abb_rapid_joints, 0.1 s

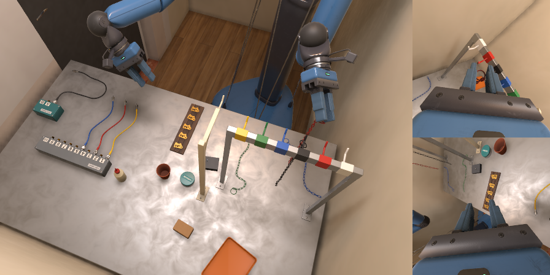R joints 4 56 44 41 -105 144, 699 -122 279, -9 64 -77, 62 -57 -54, 36. L joints 11 15 133 -34 -82 -129, 549 429 442, 65 69 -33, 73 -45 51, 24. Torso joints 804. Base. Camera 1061 459 1119, -35 -30 -89, -65 76 0
T_ROB_R: MoveAbsJ [4.4,55.8,43.5,40.7,-104.9,144.4], vmax, fine, tool0;
T_ROB_R: g_MoveTo 35.7;
T_ROB_L: MoveAbsJ [10.6,14.7,133.0,-34.1,-82.3,-128.6], vmax, fine, tool0;
T_ROB_L: g_MoveTo 23.7;
Set_torso [804.2];
Set_base [0.0,0.0,0.0];

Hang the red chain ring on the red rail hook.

T_ROB_L: MoveAbsJ [10.7,14.7,132.9,-34.0,-82.2,-128.6], vmax, fine, tool0;
T_ROB_L: g_MoveTo 18.9;
Set_base [0.1,0.0,0.0];
